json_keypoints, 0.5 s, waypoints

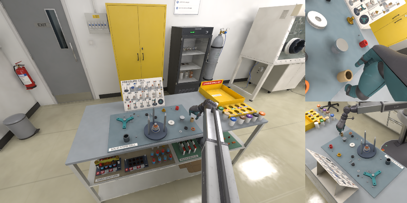R 830 -133 68, 11 -14 -98, 78 63 0, 28, tips 15 15 122, 15 81 123, 7 35 85, -8 31 77, -18 33 69. Base. Camera 43 175 757, 82 4 -57, 5 -100 0
{"arm": {"points": [816.0, -115.6, 185.5, 811.2, -147.8, 67.6, 848.4, -117.7, 67.5], "thumb": [15.2, 15.0, 122.3], "index": [15.3, 80.7, 123.2], "middle": [6.6, 35.0, 84.8], "ring": [-8.5, 31.1, 77.3], "little": [-18.2, 32.5, 68.9]}, "base": [0.0, 0.0, 0.000]}

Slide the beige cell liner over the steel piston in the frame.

{"arm": {"points": [816.7, -113.5, 180.0, 812.6, -145.1, 62.1, 848.3, -116.3, 62.1], "thumb": [15.1, 18.1, 122.1], "index": [15.4, 79.5, 123.1], "middle": [6.6, 36.0, 86.7], "ring": [-8.5, 31.4, 77.7], "little": [-18.1, 32.6, 69.6]}}
